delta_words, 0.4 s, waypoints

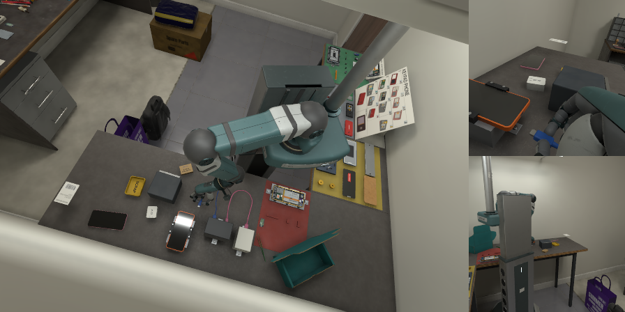R -13 1045 252, -14 85 -51, -97 0 26, 1, tips 19 36 106, 18 58 107, 6 45 63. Base. Camera 1102, 12 89 43, 99 -14 0

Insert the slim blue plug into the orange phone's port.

R left 33 down 14 near 10 tipaway 4 ccw 4 tipleft 3 close 1t502521485i505480486m500500500 B500500500
